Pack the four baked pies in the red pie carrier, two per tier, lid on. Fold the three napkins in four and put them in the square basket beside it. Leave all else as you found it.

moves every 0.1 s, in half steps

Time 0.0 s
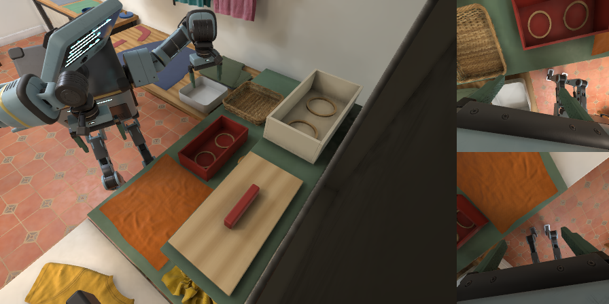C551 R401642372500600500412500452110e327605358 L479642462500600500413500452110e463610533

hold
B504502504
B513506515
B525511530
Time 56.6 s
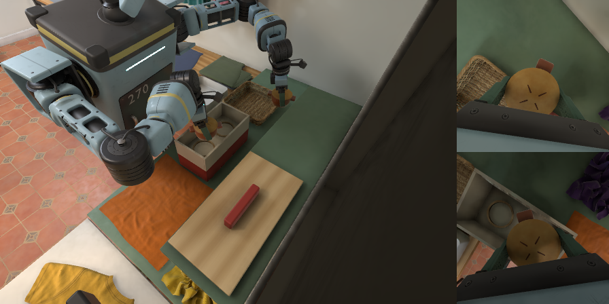C551 R483652401526596503515499401090e449597324 L562654454523597497485500401089e521587526

R484536504 L466470493499496501500
R496532501 L472476493
R499522501 L479482495500498500500
R500510500 L487490498
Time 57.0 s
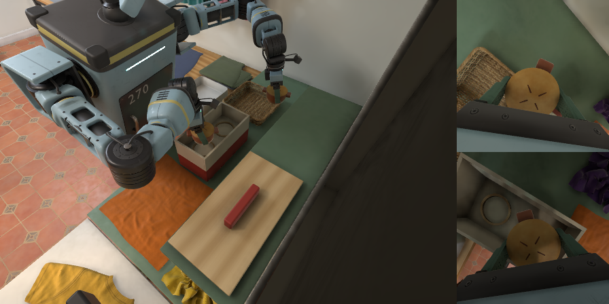C551 R481659401525597503514499401090e449601325 L556649452522597497488500401089e520586527

hold
L500498500
hold
R499498501
R499508501
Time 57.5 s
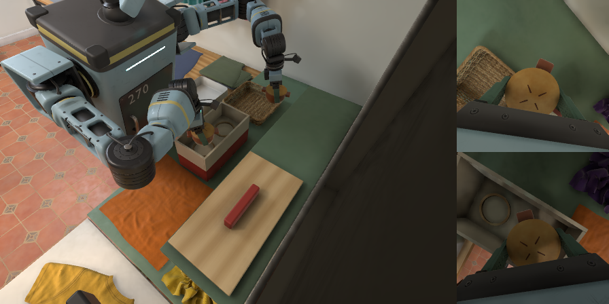C551 R481659401525597503514500401090e448601325 L556649452522597497488500401089e520586527

R497520500
R499532499501500499500
R499542499
R499544499
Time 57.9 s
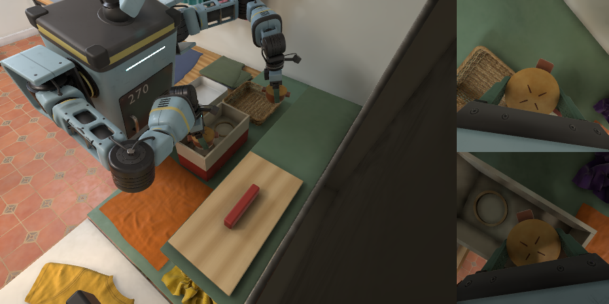C551 R481667401526597504514500401090e448606325 L556649452522597497488500401089e520586527

R499538499
R499526499
R500516500
R500510500
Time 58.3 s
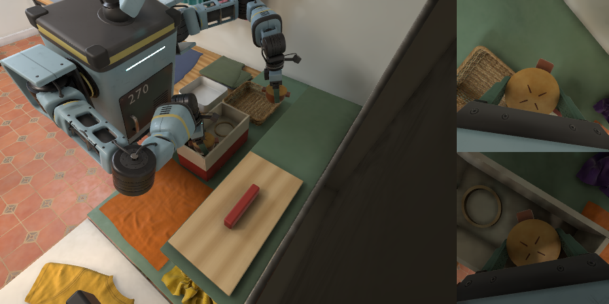C551 R481673401526597504514500401090e447610325 L556649452522597497488500401089e520586527

R499506501
hold
hold
R500502500500500500511
hold
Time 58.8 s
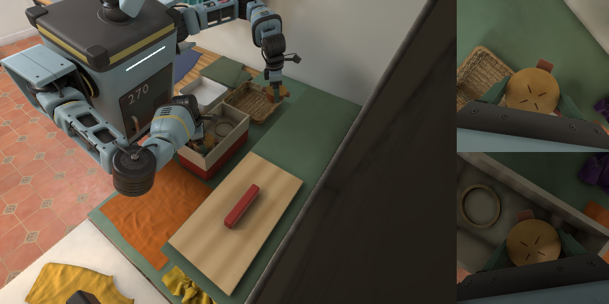C551 R481674401526597504514500401091e447610325 L555649452522597497488500401089e520586527

hold
hold
hold
hold
R499482499
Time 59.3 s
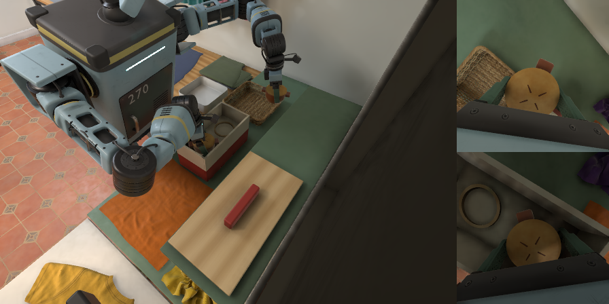C551 R481674401526597504514500401101e447610325 L555649452522597497488500401089e520586527

R497464500
R499444501
R499428499
R499420496
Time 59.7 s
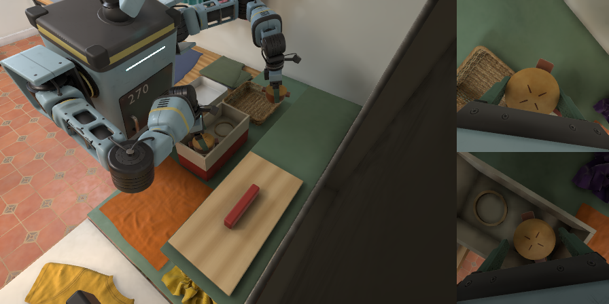C551 R481663401526596504514500401101e448603324 L555649452522597497488500401089e520586527

R499424493500502500497
R499436484500512500500
R497448473500522503500
R497458464503530503500
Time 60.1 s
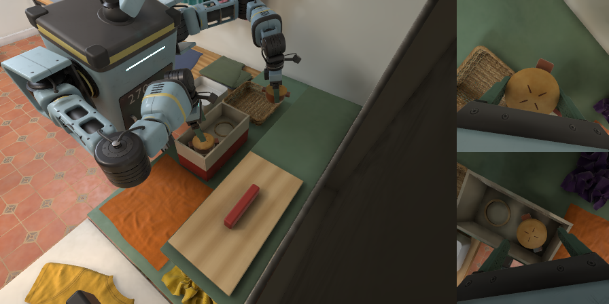C551 R480650398526597502508500400098e446595322 L555649452522597497488500401089e520586527

R498464459503534503496
R498468456503534503500
R498468456503534503500
R498470456503536503500
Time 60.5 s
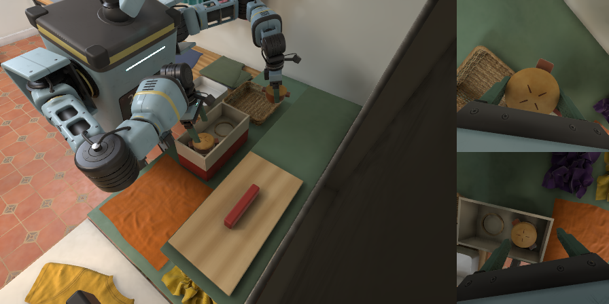C551 R480641388524597498479503402094e441591317 L555649452522597497488500401089e520586527

R498470456503536503497
R498468453503534503500
R498468456503534503496
R498468456501534504500
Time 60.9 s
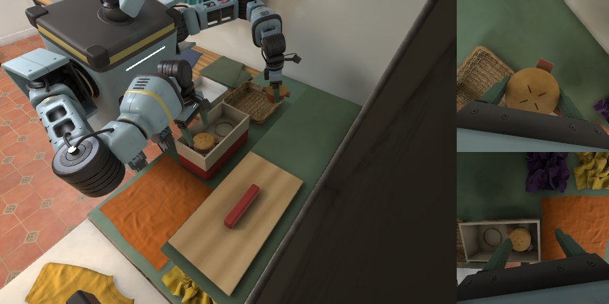C551 R479634378520598494454504411087e435588312 L555649452522597497488500401089e520586527

R498468456503534503500
R498468456503536503500
R496468455503536503497
R498468456503534503500
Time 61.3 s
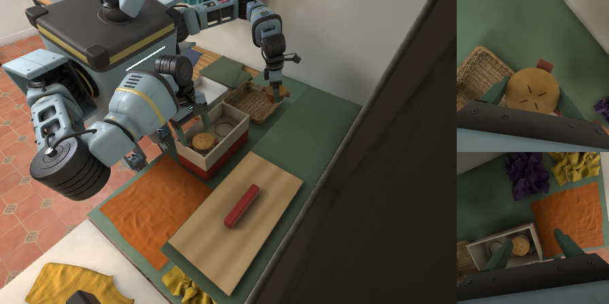C551 R478627368516598491432505427084e430584308 L555649452522597497488500401089e520586527

R498468456503534503496
R498468456501534504500e475476488
R496468457503534503500e472466490
R496468457503534503500e472468490
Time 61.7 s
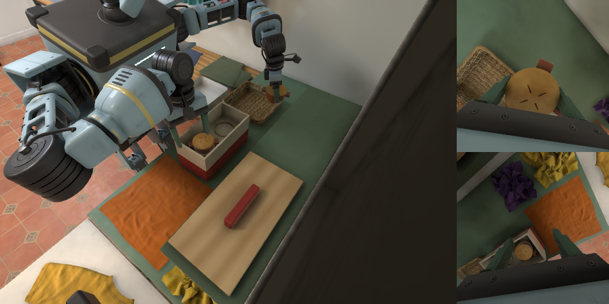C551 R478620359511599490415504447080e424579305 L556649452522597497488500401089e520586527

R496468457503534503497e472470493 L497496500e500492497
R496468457503536503500e475476493 L486496494500498500500
R498468456503536503497e473472495 L474494486
R498472456501534504500e478474496 L456502481501496501500
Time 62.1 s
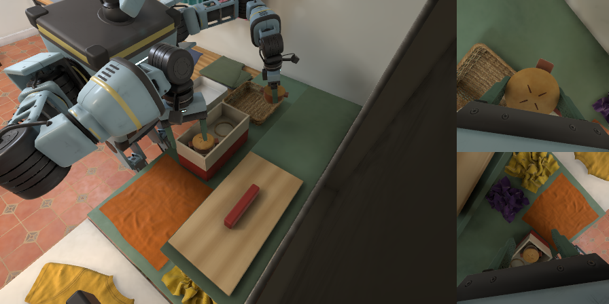C551 R477613349506599490404503472074e418573304 L552649451522597497489500401089e521585527

R499468457501534501497e476472498 L444498475500494500500
R502472458503534503500e484478501 L439498475500494500500
R508474458503534503497e486476502 L437498473500496500500
R512478459504534502500e490484501 L439498475500496500500
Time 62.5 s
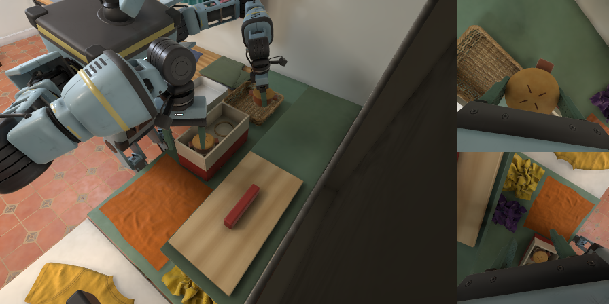C551 R478606340501600491400501498068e414568304 L540649446522597498493500400089e522584523

R515480460503534500497e494494500 L439498475501494501500
R519484458504536499500e499494501 L439498475501494501500
R523486460504536499497 L439498472500494500500
R527490462504534499500 L437500473500494500500
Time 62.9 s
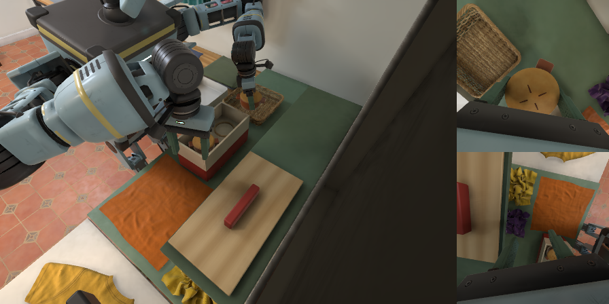C551 R482603331499600495403501525062e413566304 L526649440522597500497500400089e525582516

R530490462504534499496 L439498475500496500500
R531492463504534499500 L439500475500496500500
R534492463504534496497 L439498472500494500500e514488444
R536494462504532496500 L439498472499494501500e511486441
